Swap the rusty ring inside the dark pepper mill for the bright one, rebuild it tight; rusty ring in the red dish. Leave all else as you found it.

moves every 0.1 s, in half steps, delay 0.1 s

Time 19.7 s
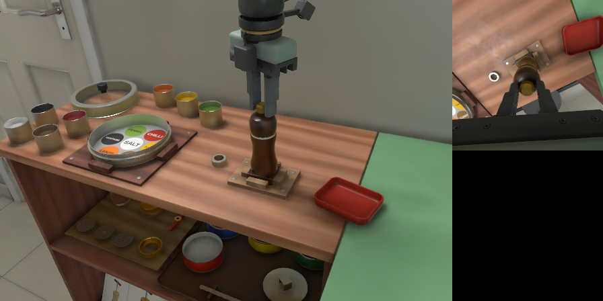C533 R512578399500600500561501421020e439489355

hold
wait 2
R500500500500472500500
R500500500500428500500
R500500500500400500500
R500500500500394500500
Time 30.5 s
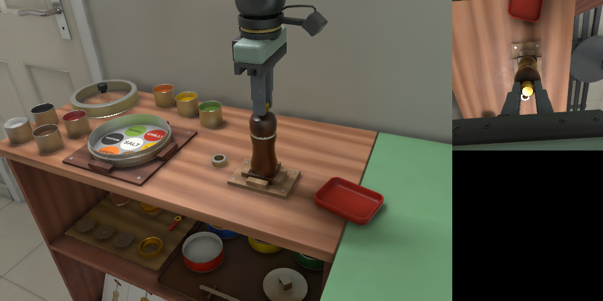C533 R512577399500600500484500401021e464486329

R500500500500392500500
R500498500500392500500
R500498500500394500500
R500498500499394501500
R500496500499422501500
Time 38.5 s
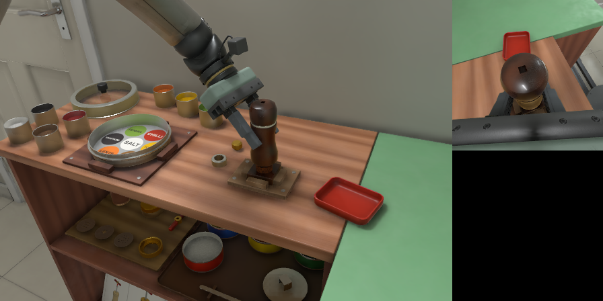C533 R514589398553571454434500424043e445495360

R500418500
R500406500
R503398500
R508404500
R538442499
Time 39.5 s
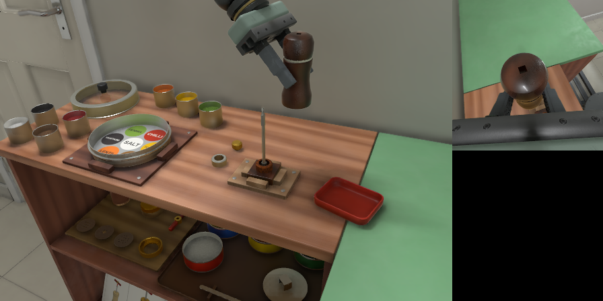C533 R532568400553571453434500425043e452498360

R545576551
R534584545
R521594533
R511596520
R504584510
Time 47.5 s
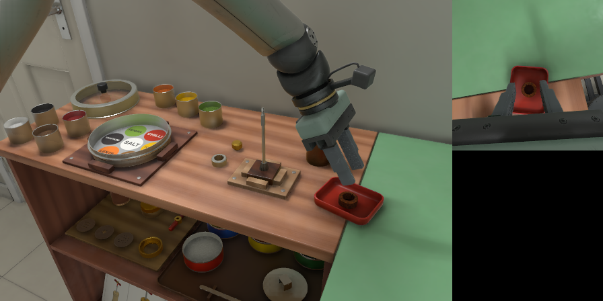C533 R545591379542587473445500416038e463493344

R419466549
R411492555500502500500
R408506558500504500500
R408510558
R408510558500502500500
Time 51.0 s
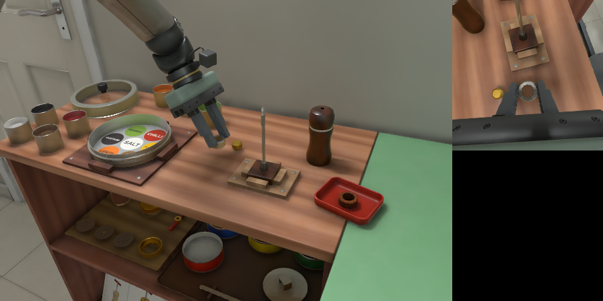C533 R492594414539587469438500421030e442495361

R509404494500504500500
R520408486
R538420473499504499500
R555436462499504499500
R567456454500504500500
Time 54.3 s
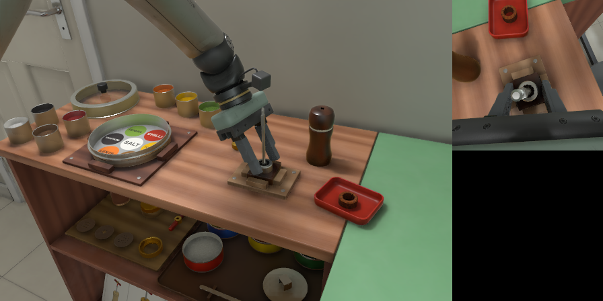C533 R514607398537587467434500425045e453498359

R479468524499500499500
R484454544494500494500
R503454559489500489518
R536470565487500484500
R568488563487500484500
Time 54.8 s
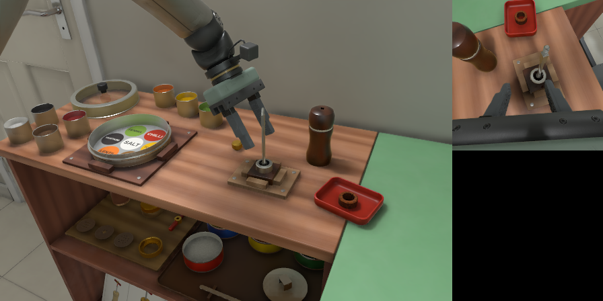C533 R516596412545580461434500425063e450502365

R585504554487500484500
R583510544487500484500
R568512523490500487500
R548514503493498490500
R524508496
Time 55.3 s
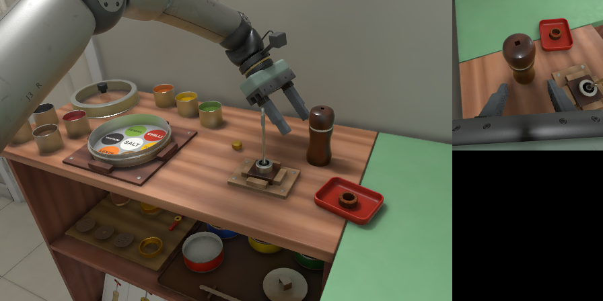C533 R534599419553571453434500425063e457522376

hold
hold
hold
R511508492
R524514482
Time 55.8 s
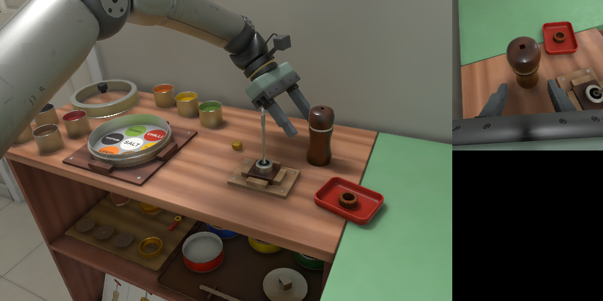C533 R536600417553571454434500424063e458523376

R533520473
R534522472
R527518479
R516512487
R507506493
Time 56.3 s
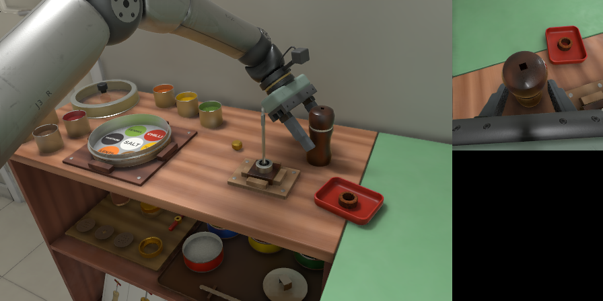C533 R543604412553571454434500424063e462524374

hold
hold
hold
R500500500500500500460
R500500500500500500460
R500500500500500500460
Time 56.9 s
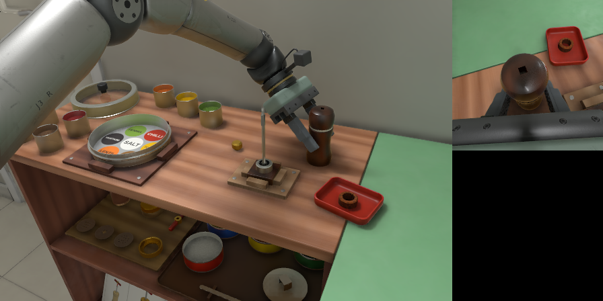C533 R543604412553571454434500424043e462524374

R500500500500500500490
R500488500500500500490
R500470500500502500490
R497444500
R492420497e493456479
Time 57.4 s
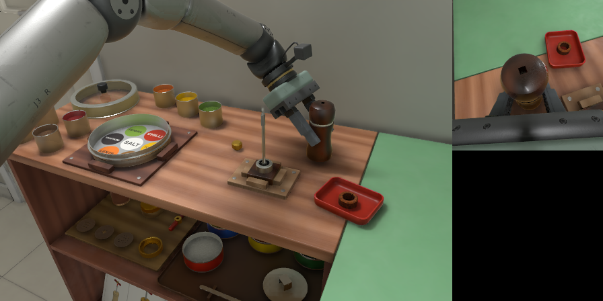C533 R543598412553571453434500425043e461521373

R483408491
R475408486
R460416483500502500500
R449422474
R442428470
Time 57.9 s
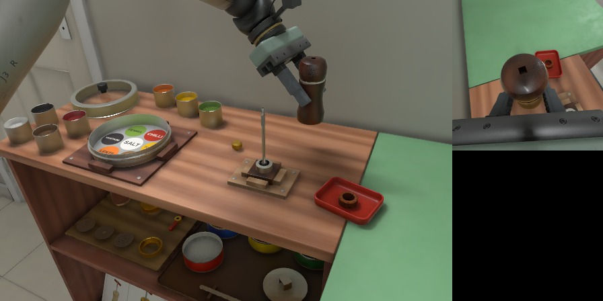C533 R534574407553571453434500425043e454504364

R437432467
R434440467
R432450466499502501500
R441472471
R462504481
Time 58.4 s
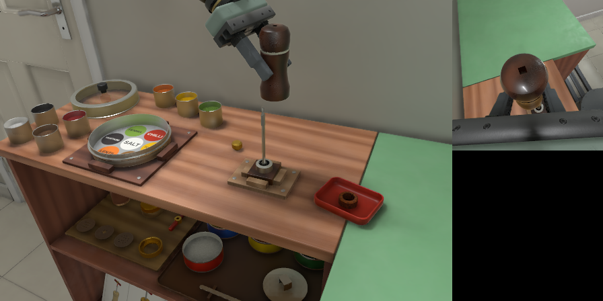C533 R516560399552571453433500426043e442488353

R482518493500502500500
R493510499
R499502499
hold
hold
R500520500499502499500
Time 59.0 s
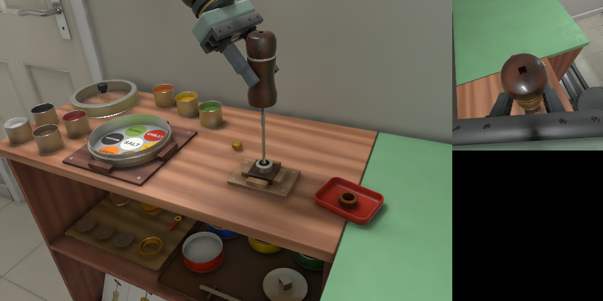C533 R513562398552571452432500426043e441487353

R500544500
R501570501500504500500
R500584500
R500576500500504500500
R499558499
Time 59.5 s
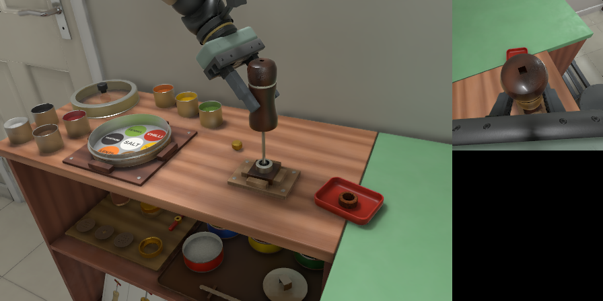C533 R514580398551570450430500429043e444494359

R500546500
R500538500
R500534500
R500534500
R500536500
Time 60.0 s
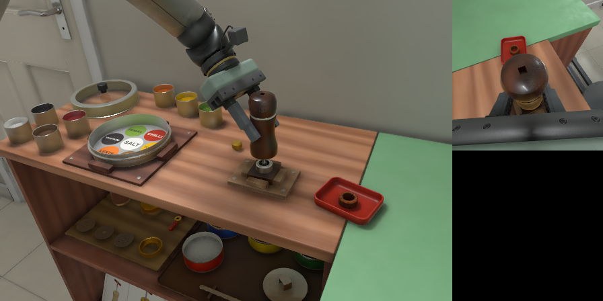C533 R514591398550571450430500429043e446498363

R500534500
R500528500
R500520500
R500510500
hold
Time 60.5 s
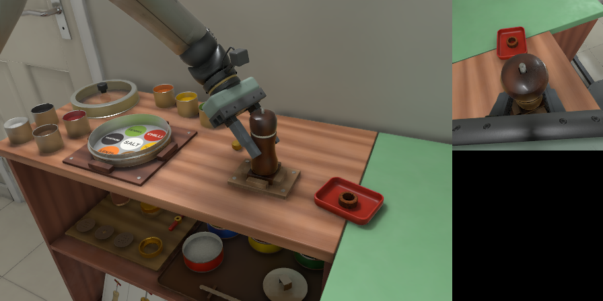C533 R514598397550570450430500429043e447501366

hold
R500500500500500500520
hold
hold
R500500500
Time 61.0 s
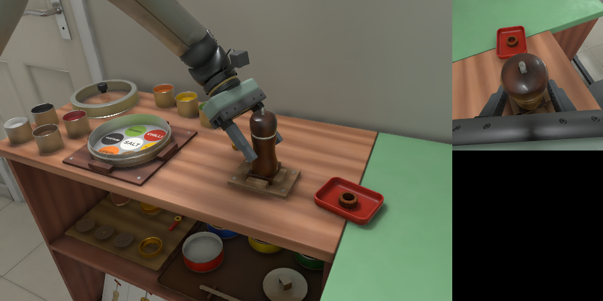C533 R514598398550571450430500429063e447501366

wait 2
R484490515
R470482530501498501500
R464480535507492507500
R469484534513484516500
R474490534517480520500
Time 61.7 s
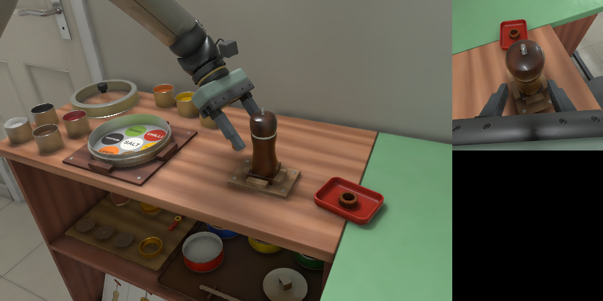C533 R507594405549576457435500424063e444498364

R477496534515478521500
R479502535515478524500
R483506537515478524473
R489512537515478524500
R491516537514478526500
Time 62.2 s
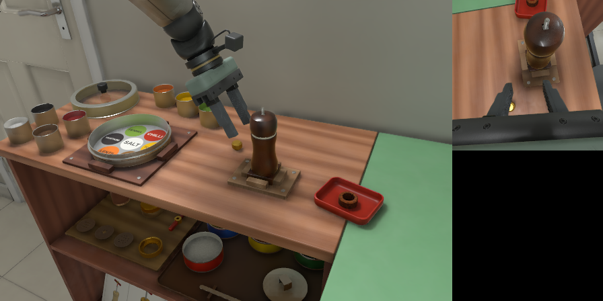C533 R502596416536591481454500411036e448494357

R493518535513478527500
R494522534511478526500
R496524533510478527500
R497524531508478528500
R498526527507478527500
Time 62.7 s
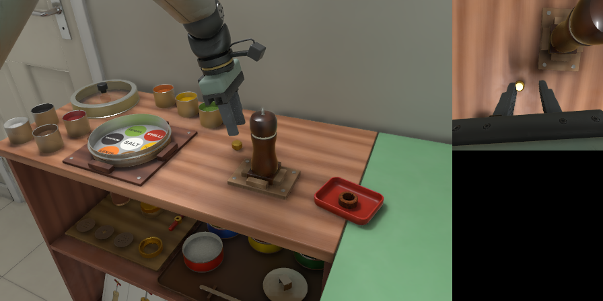C533 R501601424516599494472499404036e460499355

R497526523508478525500
R497524517506482520500
R499518507503488514500
R497510503
hold
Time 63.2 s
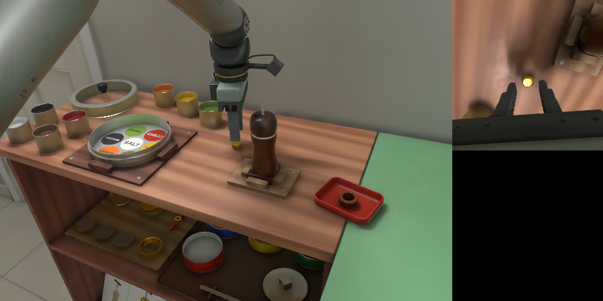C533 R500606428500600500485500401036e469505354

hold
hold
R500522500
R497540500
R497540500
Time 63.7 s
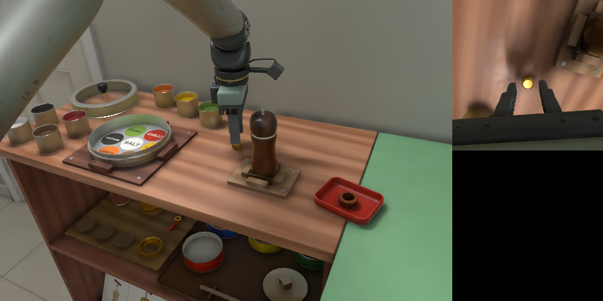C533 R500612428501600500485500401036e469507355

R500526500501500501500
R500516500
hold
hold
hold
R500498500500500500464
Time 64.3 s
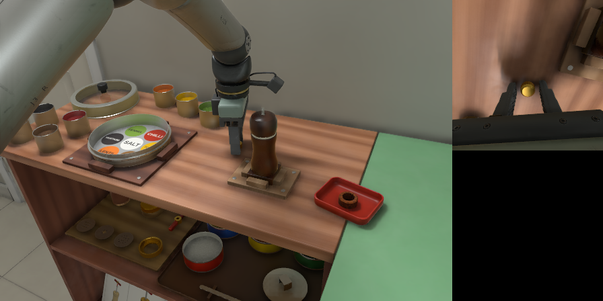C533 R500615428500600500485500401036e470509356

hold
R500500500
hold
R500498500
R500484500500494500500
R500466500500486500500
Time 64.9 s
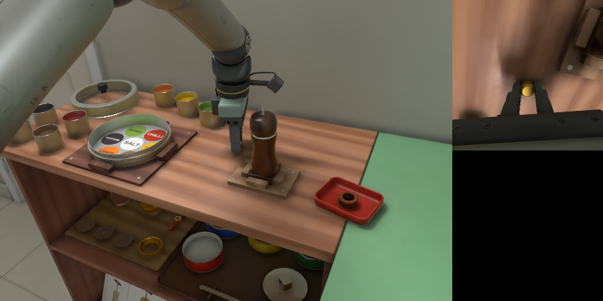C533 R500613428500600500487500401021e470508356

R503448497499478499500
R503438494500470500500
R504434490500466500500
R509434483500464500500
R510436476499464501500
